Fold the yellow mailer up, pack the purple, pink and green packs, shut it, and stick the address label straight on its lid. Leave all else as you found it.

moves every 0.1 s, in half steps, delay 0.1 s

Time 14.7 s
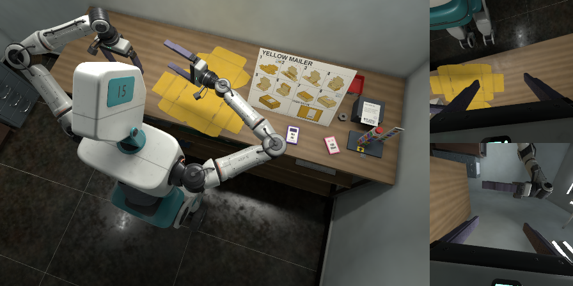C571 R439722416413495549499401487128e544734324 L395738418500600500409500541128e325685395

R481570409554466438500e507506477
R496584419550466438500e506508480
R511592431545468438500e505506482
R527600444541472438500e505506482
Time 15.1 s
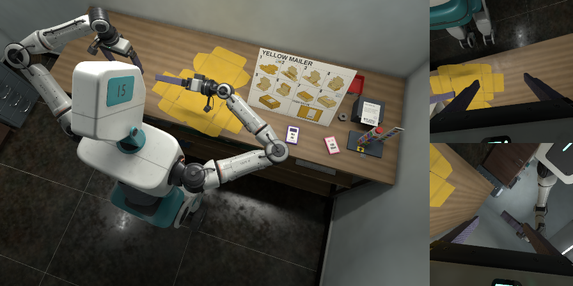C571 R438740399407522530464423446128e545736319 L395738418500600500409500541128e325684395

R541600456536474440500e505504482
R550594467530476441500e506500483
R558586476527480444500e506498483
R564578481522484448500e503500486 Le501498498
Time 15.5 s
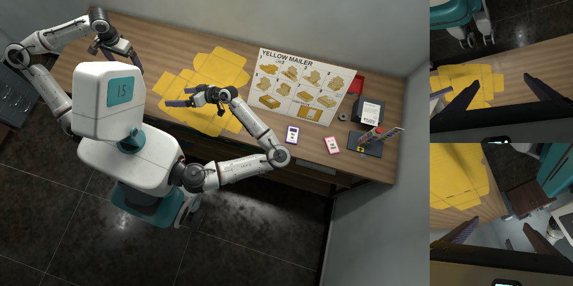C571 R448761391420554524450460424128e547736315 L395739418500600500409500540128e325686395

R567566487518486453500e503498486
R565558491514488455500e504498488
R561548495511490461500e502502492
R555536497508492466500e500500496
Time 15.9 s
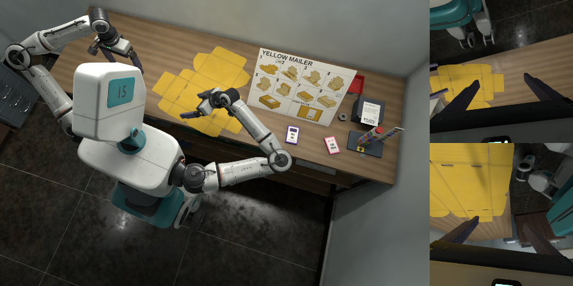C571 R463773389439575526448486416128e547737312 L395738418500600500409500541128e325685394

R548528498507494472500e501498494
R538522500505496478500e504500493
R530514499503498486500e498500499
R518508500502498492500
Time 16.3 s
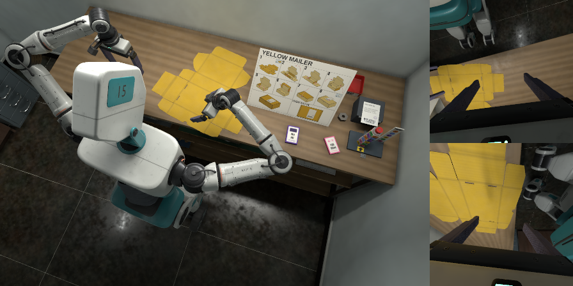C571 R472778389451583527450499414128e548737310 L395738418500600500409500541128e325684395

R507504499
R503502499499500497500
hold
hold
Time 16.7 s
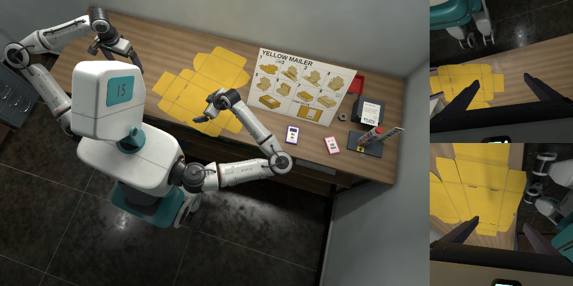C571 R473778388453584527450500413128e548736310 L395738418500600500409500540128e325684395

hold
L502500501
L507502508502502496500
L514506521505504494500
L521510533509504491500
